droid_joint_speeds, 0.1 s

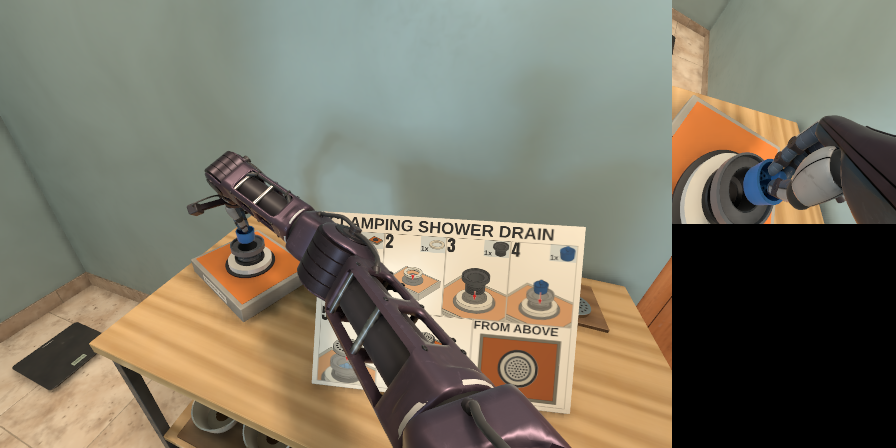R joints 83 26 -57 42 37 -71 25, 714 -299 147, 0 -18 -98, 96 -27 5, 2, tips 11 32 104, 19 45 105, 4 48 105, -8 36 47, -18 35 43. Torso joints 620. Base. Head -41 31. Camera 119 -62 524, 64 -56 -52, -66 -75 0

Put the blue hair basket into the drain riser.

[-0.27, 0.08, -0.04, 0.25, -0.15, 0.10, 0.21, 1.00, 0.000, 0.000, 0.000, 0.000, 0.000, 0.000, 0.000, 0.000, 0.000, 0.000, 0.000, 0.000, 0.000, 0.000, 0.000, 0.000, 0.000, 0.000, 0.00, 0.00, 0.00]
